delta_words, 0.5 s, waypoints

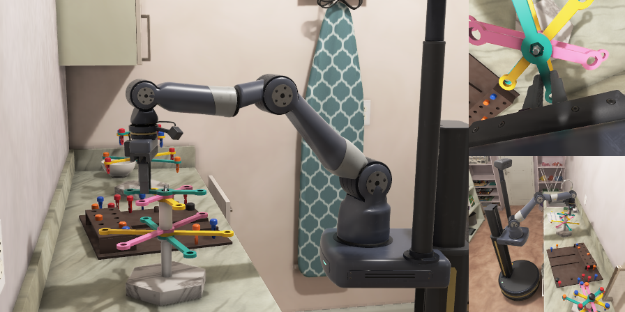R -213 373 1512, 1 100 0, -6 0 -100, 15. Base. Camera 633, 0 19 98, 100 0 0

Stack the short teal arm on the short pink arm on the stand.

R down 1 near 1 open 19 B500500500
